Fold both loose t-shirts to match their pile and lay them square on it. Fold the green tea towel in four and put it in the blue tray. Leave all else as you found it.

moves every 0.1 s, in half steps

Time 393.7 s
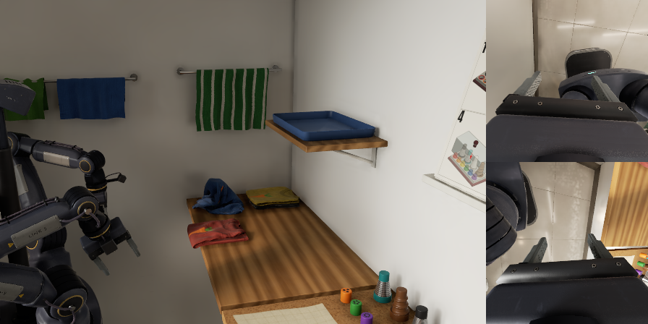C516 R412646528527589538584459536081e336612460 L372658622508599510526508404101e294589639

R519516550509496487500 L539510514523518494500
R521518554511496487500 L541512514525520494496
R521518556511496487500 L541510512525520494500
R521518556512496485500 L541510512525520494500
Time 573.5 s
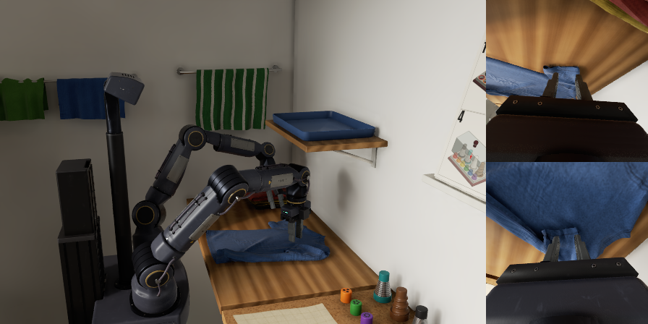C516 R539669608500600500570500572029e483599554 L529665676521589460589500546033e445592674

R502518498
R504524498
R504526498
R504524496
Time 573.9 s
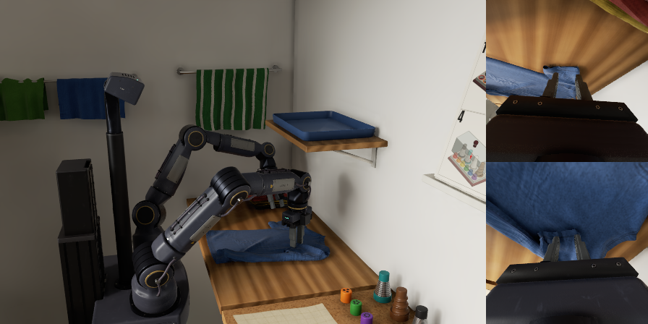C516 R540674608500600500570500572029e484601554 L529666676521589460589500546033e445592674

R502518496
R500514498500500500497
R500506500500500500509
hold
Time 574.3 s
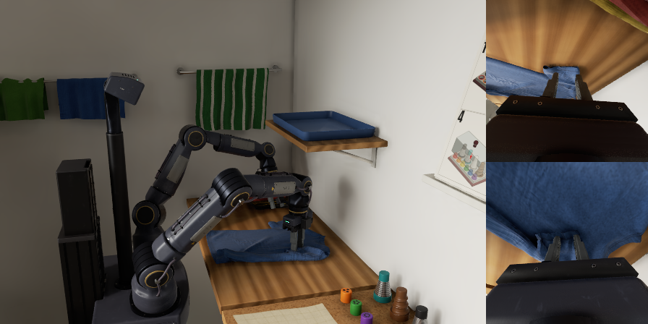C516 R541677607500600500570500572026e485602554 L529666676521589460589500546033e445592674

hold
hold
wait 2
R498500498
R498502498
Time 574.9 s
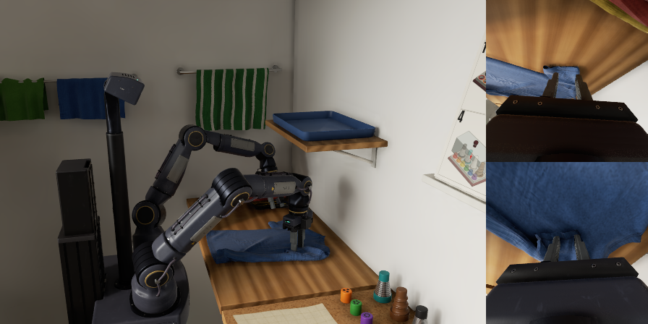C516 R541677607500600500570500572028e485602554 L529666676521589460589500546033e445592674

R498504498
R498504500
R498502500500500500493
R498502500
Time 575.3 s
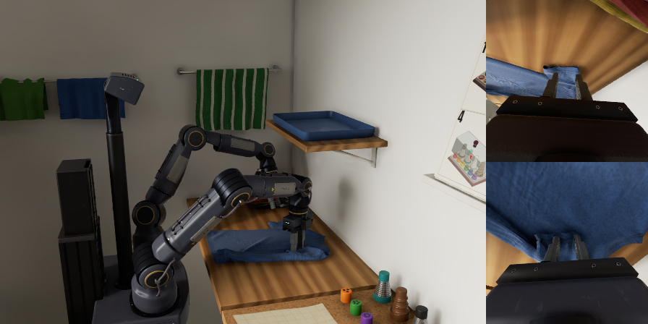C516 R541678607500600500570500572028e485602554 L529666676521589460589500546033e445592674

R498504500
hold
R498502498
hold
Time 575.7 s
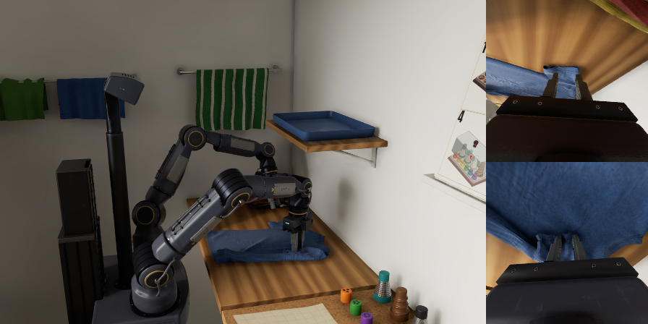C516 R541678607500600500570500572021e486602554 L529666676521589460589500546033e445592674

R498502500500500500496
hold
hold
hold
R498502498500500500495
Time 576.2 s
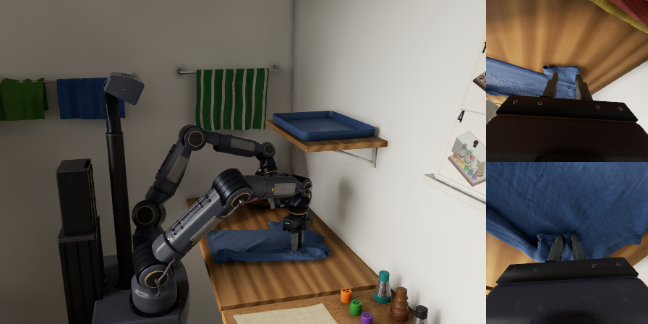C516 R541678608500600500570500572017e486602554 L529666676521589460589500546033e445592674

hold
hold
hold
R498502498500500500496
hold
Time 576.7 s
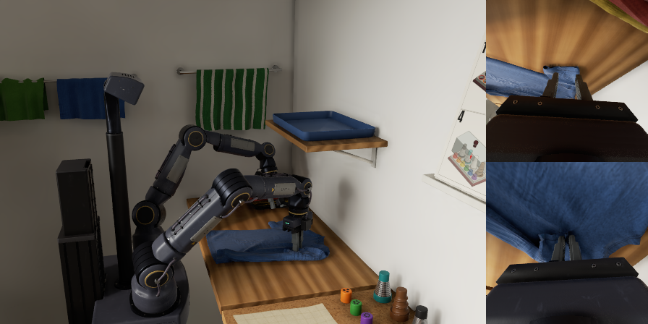C516 R541678607500600500570500572008e486602554 L529666676521589460589500546033e445592674

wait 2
R498502500500500500497
hold
R498502498500500500504
hold
R498502498500500500497
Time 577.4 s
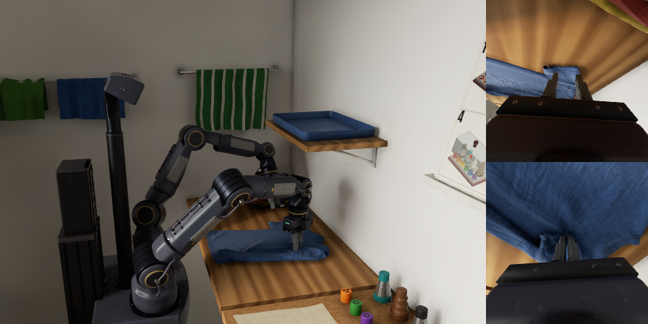C516 R541678607500600500570500572004e486602554 L529666676521589460589500546033e445592674

hold
hold
R498502498500500500497
hold
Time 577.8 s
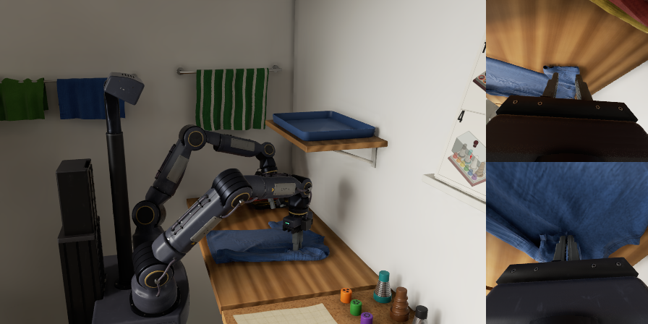C516 R541678607500600500570500572003e486602554 L529666676521589460589500546033e445592674

hold
hold
R498504500500500500497
R498502500
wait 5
R498496500
R500488500500498498500
